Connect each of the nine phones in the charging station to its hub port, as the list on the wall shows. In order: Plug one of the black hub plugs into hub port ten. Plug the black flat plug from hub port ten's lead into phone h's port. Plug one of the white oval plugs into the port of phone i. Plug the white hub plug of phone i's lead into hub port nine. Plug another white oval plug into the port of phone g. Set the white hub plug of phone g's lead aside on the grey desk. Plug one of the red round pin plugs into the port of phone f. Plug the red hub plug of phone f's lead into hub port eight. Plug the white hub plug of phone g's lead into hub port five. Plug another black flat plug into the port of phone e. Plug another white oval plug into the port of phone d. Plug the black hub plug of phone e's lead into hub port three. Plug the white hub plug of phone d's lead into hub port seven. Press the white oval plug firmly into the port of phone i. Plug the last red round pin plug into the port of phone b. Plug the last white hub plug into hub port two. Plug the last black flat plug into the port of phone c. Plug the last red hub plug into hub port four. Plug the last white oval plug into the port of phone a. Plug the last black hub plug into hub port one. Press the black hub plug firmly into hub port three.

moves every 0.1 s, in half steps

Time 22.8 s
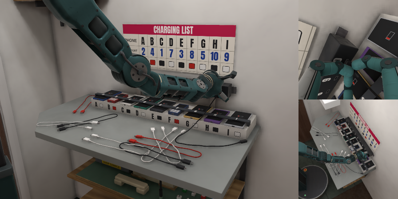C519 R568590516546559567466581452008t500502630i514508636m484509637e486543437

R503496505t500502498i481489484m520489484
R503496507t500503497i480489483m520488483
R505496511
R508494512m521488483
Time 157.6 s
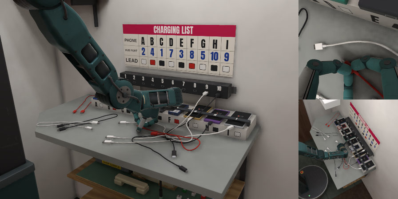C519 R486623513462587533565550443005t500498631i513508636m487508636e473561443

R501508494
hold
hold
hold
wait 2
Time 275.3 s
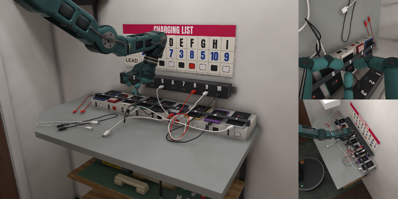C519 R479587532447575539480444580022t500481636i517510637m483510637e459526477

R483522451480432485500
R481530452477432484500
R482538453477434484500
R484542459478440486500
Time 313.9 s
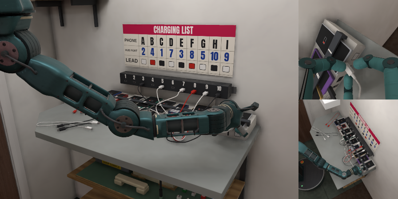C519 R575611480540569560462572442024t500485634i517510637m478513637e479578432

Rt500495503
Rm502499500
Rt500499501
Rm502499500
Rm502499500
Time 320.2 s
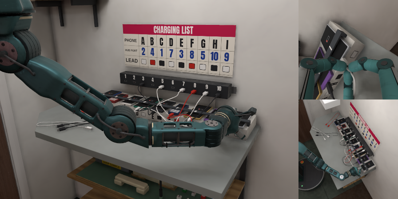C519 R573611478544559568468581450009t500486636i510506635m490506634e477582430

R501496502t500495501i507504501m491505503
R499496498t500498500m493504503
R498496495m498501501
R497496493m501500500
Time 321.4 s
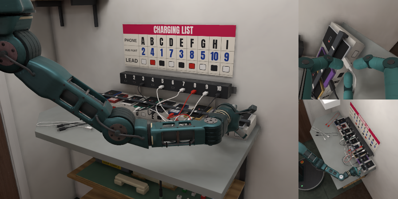C519 R573608476544559568468581450023t500480637i517510636m483510637e476583429

R493462490499500498500t500497500i502501500m498501500
R495466493495496489500t500491500i507504500m493504500
R495476498488492477500t500487502i512507502m488507502
R493482503477486462500t500486507i515509510m485509510
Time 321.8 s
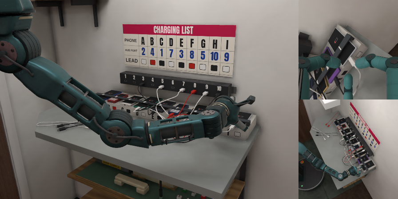C519 R571602475547558566476581446037t500473637i523513637m477513637e474585428

R491480504470482452500t500483515i516509516m487507513
R491476504465480446500t500487513i512507513
R491476504462478445500m493504507
R491480504462476445500
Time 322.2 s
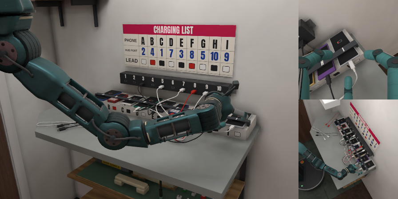C519 R570597475560553559515566426071t500456652i539523652m464521650e472586429

R493482503462474445500
R493480503461472447500
R492478506461472447500
R492478506463470446500
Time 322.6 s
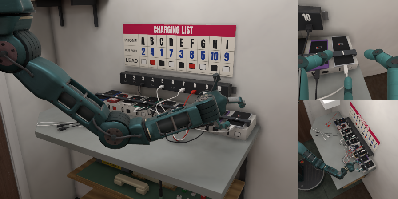C519 R568592476569543558551528419074t500455652i540523652m460523652e473586429

R489478505463468446500
R489478505461468447500
R490480507462468449500
R489482509462466449500
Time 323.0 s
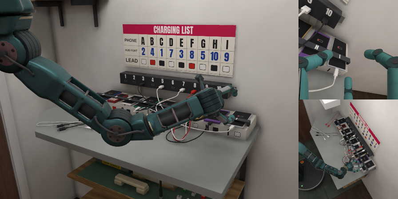C519 R566587478569533564571481433074t500455652i540523652m460523652e475583429

R489486509460464450500
R488488512461464452500
R486490513462464453500
R485492515462462453500
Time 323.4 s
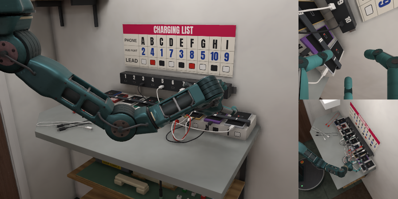C519 R563585480562528574570438464074t500455652i540523652m460523652e478580430

R486494517459462452500
R486496517460462454500
R484498518460460454500
R484498518459460457500
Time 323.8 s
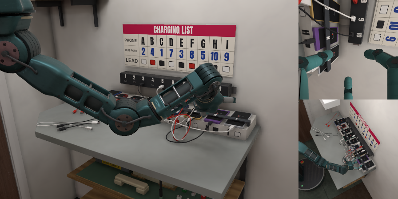C519 R559584484549532581548412505074t500455652i540523652m460523652e480578434

R482498519459460457500
R482498519457458458500
R480498520458458460500
R480496520459458461500
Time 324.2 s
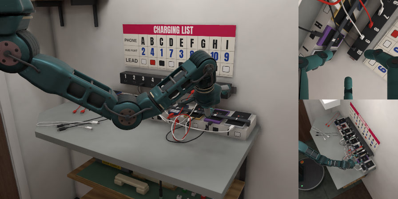C519 R555584488535544583511411543074t500455652i540523652m460523652e481576440

R479496518457456462500
R479494518457454462500
R478492519458454464500
R476492519456454465500
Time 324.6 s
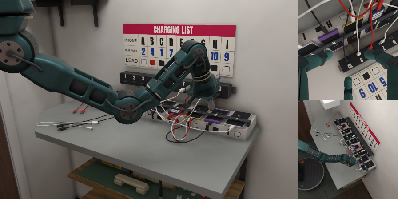C519 R550583491522562575469431566074t500455652i540523652m460523652e480574447

R477492521454454466500
R477494521455456467500
R477496521456458469500
R479498518463464475500
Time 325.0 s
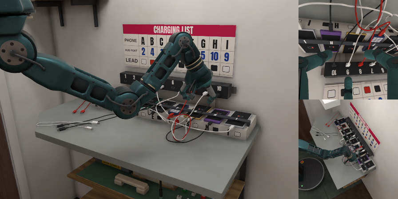C519 R545582495517580557433467566074t500455652i540523652m460523652e477574456

R484498514470474482500
R485500511474478485500
R486498513476478485500
R486500513474480485500
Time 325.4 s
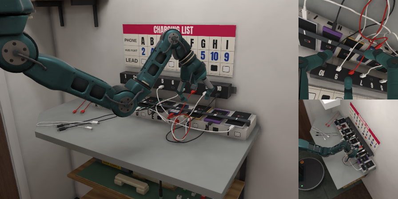C519 R542582498519588543418489557074t500455652i540523652m460523652e474575461

R486498513474480485500
R486498513474480485500
R485500511476480486500
R487500510477482488500
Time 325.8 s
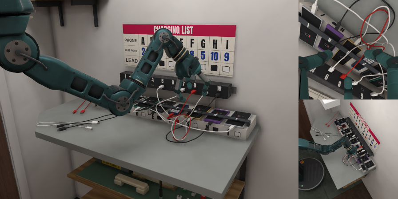C519 R539582500523593528411509544074t500455652i540523652m460523652e470577466

R489500509480484489500
R489500509483486490500
R488498507483486490500
R488498507483486490500
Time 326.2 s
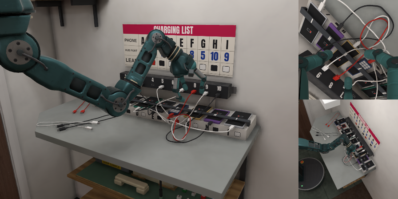C519 R536582501528594517407521531074t500455652i540523652m460523652e466578470

R490498507483488490500
R493500505489492494500
hold
hold
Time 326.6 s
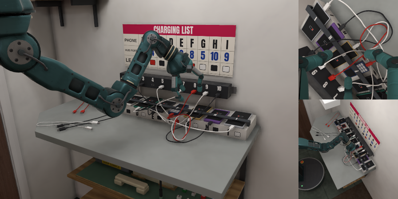C519 R535582502531594511407528523074t500455652i540523652m460523652e464579471

hold
R500492500e500494500
R500480500e500482500
R500468500e500468500
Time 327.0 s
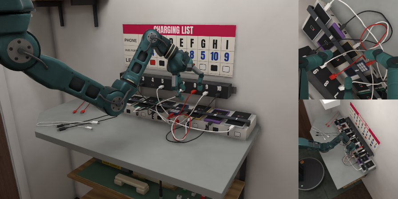C519 R535581502531594511407528524074t500455652i540523652m460523652e464577471

R500458500e500460500
R500448500e503454503
R500452500e503456501
R500460500e500460500
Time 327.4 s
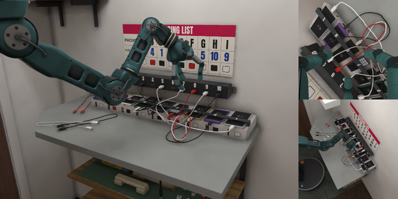C519 R535569502531594512407528524074t500455652i540523652m460523652e465568472

R500462500e497462499
R500460500e499460498
R500458500e497460499
R500456500e500458500
